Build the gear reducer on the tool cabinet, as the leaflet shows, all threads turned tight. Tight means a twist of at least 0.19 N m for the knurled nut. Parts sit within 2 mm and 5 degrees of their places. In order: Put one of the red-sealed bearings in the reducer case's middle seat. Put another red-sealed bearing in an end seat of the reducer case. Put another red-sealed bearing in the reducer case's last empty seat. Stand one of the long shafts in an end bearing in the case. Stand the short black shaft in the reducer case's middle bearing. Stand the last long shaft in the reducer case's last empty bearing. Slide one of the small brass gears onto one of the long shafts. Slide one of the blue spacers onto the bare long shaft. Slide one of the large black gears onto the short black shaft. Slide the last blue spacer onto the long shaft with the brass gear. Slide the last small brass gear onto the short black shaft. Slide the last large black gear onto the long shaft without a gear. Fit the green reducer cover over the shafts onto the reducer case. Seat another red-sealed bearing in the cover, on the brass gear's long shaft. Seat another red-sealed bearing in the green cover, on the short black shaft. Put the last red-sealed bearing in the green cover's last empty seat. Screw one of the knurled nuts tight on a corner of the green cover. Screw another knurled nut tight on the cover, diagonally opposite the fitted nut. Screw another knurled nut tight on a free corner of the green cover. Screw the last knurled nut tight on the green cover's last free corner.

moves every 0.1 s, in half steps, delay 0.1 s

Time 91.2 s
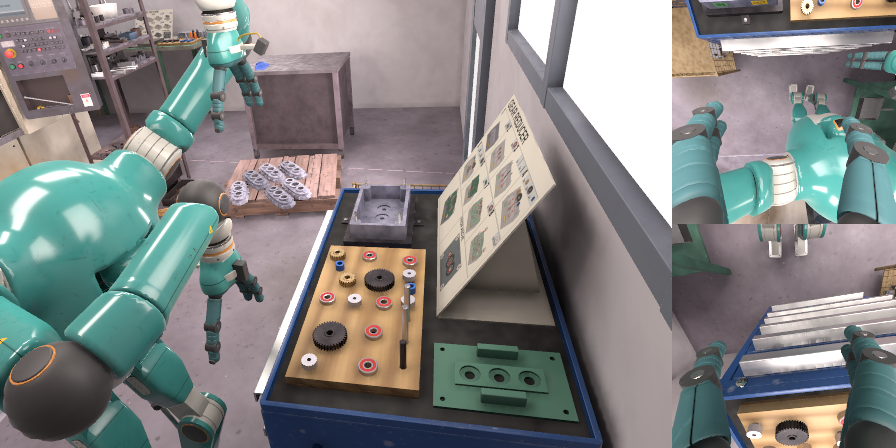C531 R444637398501600500528500596126t500425646i512574647m488574647e423590327 L447566468500600500472500404126t500575645i512426647m488426647e435545533

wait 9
R500496500 Lt500499500i500501500m500501500
R500480500 Lt500491500i500509500m500509500
R500458500 L500498500t500488500i500512500m500512500
R499432494 Lt500489500i500511500m500511500
R495418485e479432491 Lt500491500i500511500m500511500
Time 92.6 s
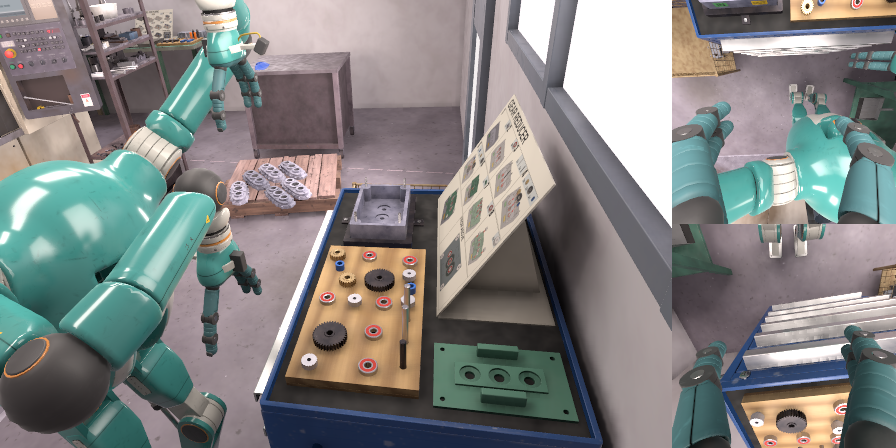C531 R444630398501600500528500596126t500425646i512574647m488574647e423587327 L447566468500600500472500404112t500566646i512436647m488436647e435545533

R487426458e459434468 Lt500493500i500511500m500511500
R479446434e446462451 Lt500494500i500511500m500511500
R475472417 Lt500494500i500511500m500511500
R476490415 Lt500494499i500511497m500511497
R480498432 Lt500493499i500511493m500511493
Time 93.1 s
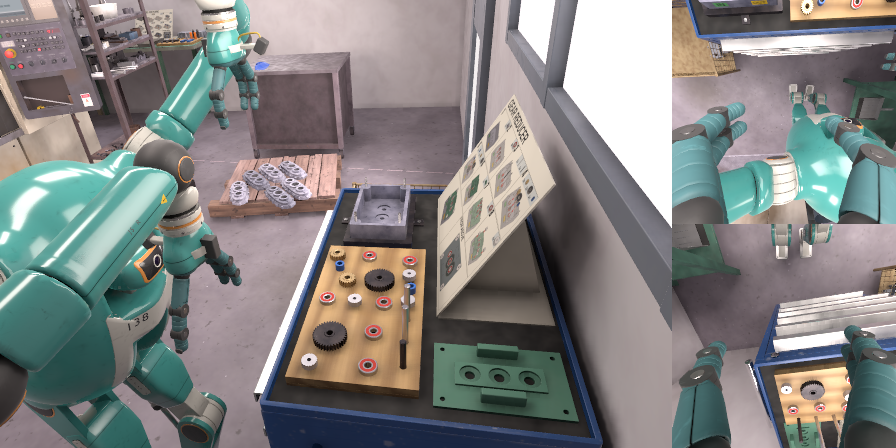C531 R439616383501600500528500596126t500425646i512574647m488574647e412576318 L447566468500600500472500404087t500555646i512451647m488451647e436545533

R484500454 Lt500492500i500512488m500512488
R494502477 Lt500491497i500512486m500512486
Lt500491494i500511490m500511490
R500500500 Lt500491491i500509495m500509495
Lt500489488i500503498m500503498
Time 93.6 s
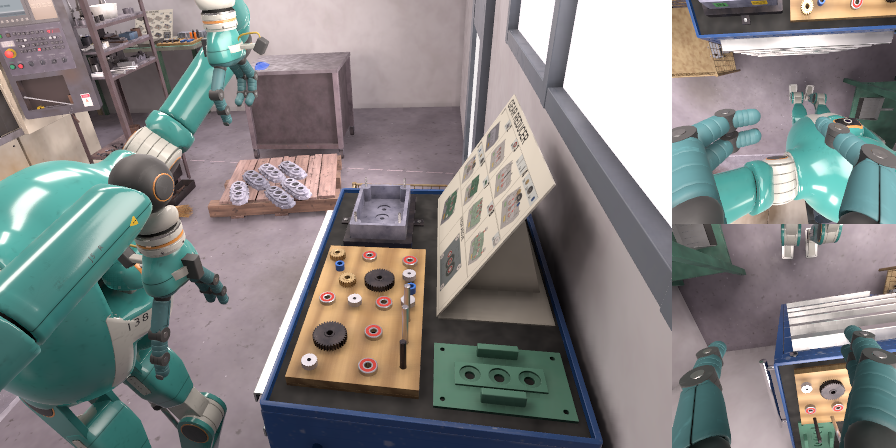C531 R437616374501600500528500596126t500425646i512574647m488574647e402577310 L447566468500600500472500404055t500542642i512470631m488470631e436545533

Lt500489489i500504499m500504499
Lt500491493i500502500m500502500
Lt500493497
Lt500502504i500503499m500503499
Lt500507504i500501500m500501500 B501500494
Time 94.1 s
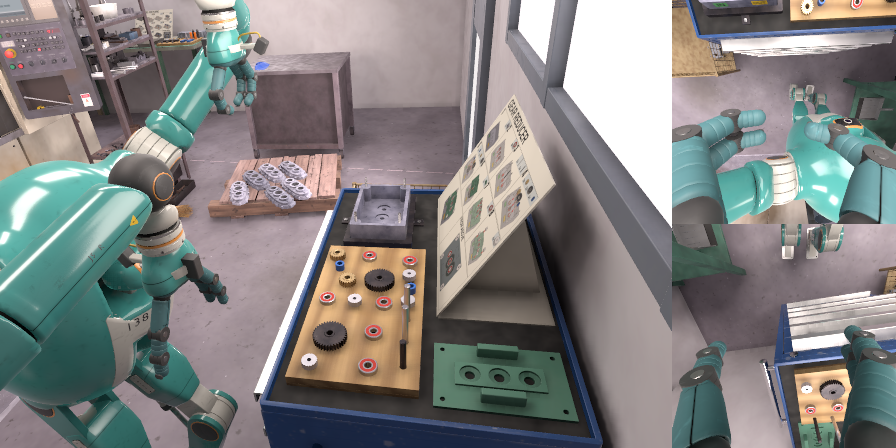C531 R436616374500600500528500596126t500425646i512574647m488574647e403577310 L447566468500600500472500404036t500528630i512474631m488474631e436545533

Lt500498499 B505501480
B509502463
B513503448
B516504438
B517504434
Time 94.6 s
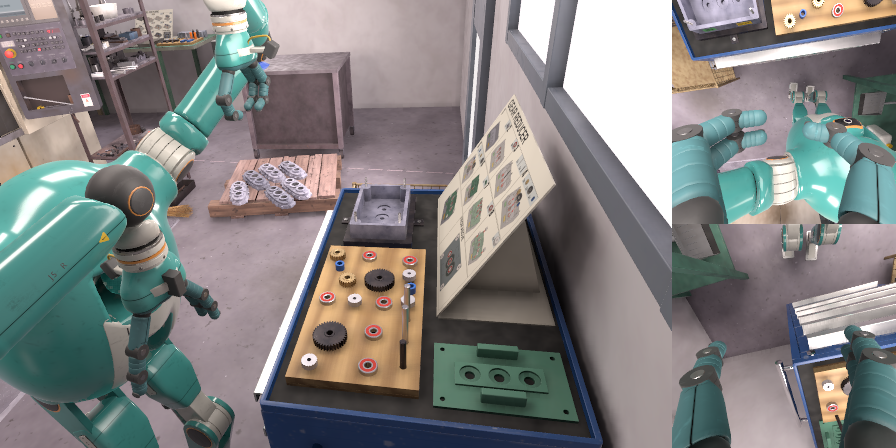C531 R433616365501600500540500592126t500425646i512574647m488574647e393577306 L455566457500600500460500408034t500527630i512475630m488475630e448545525

B516503435
B514503442
B511502453
B508502469
B504501486
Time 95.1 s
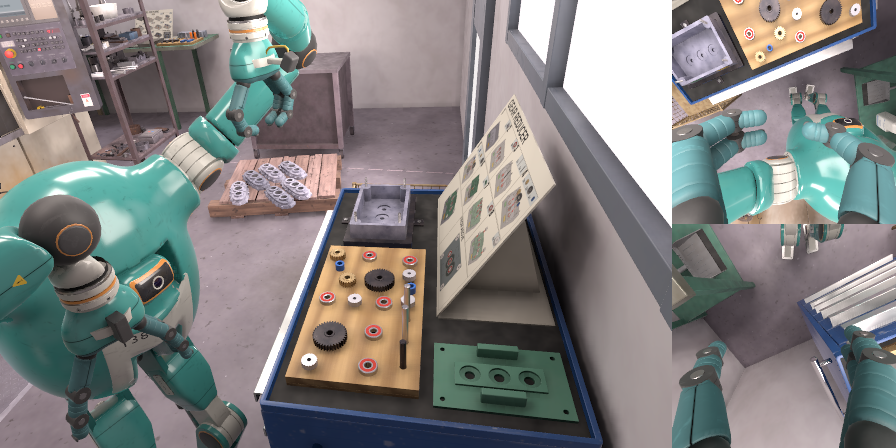C531 R424616350501600500558500581126t500425646i512574647m488574647e372577301 L465566435499600500442500419034t500527629i512475630m488475630e474545501

hold
hold
hold
hold
hold
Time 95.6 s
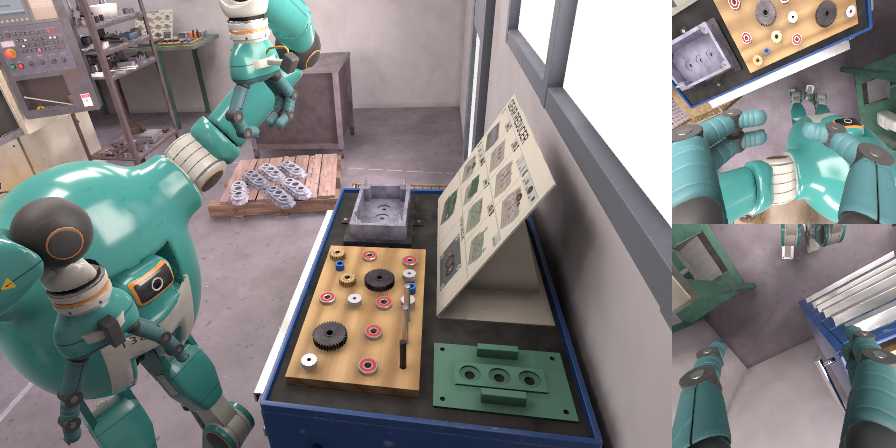C531 R423616349500600500559500581126t500425646i512574647m488574647e369577300 L465566434500600500441500419034t500527629i512475630m488475630e477545498

L513518501
L527536506
L542558508
L554572509
L563580510
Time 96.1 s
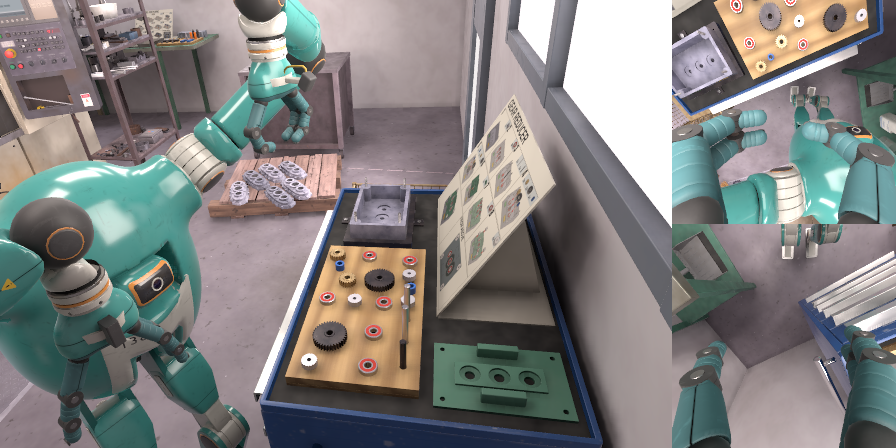C531 R423616349500600500559500581126t500425646i512574647m488574647e369577300 L472576435500600500441500419034t500527629i512475630m488475630e479549501

L563582510
L563584510
L563584510e501530527
L563584510
L561582509
